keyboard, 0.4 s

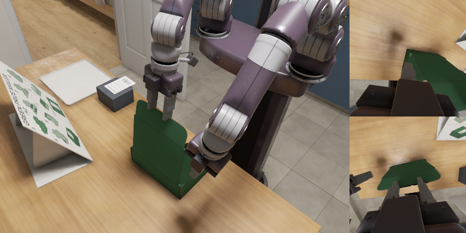R -26 501 565, -9 99 -10, -72 0 70, 50. L 74 598 432, -20 97 16, -75 -26 61, 0. Base. Camera 1617, 2 68 73, 100 -3 0

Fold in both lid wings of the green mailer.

R> d17 f35 w18 L> a1 f1 s1
